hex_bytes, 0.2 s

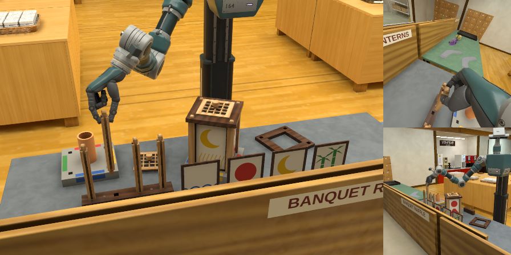R -233 521 920, 7 93 -37, -96 -4 -28, 5, tips 16 33 124, 16 61 125, 7 45 63, -10 43 56, -22 42 51. Base. Camera 800, 0 51 86, 100 0 0

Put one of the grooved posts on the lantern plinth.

74F8946F989880F68FFFF800800800800800800800800800800800800800800800800800800
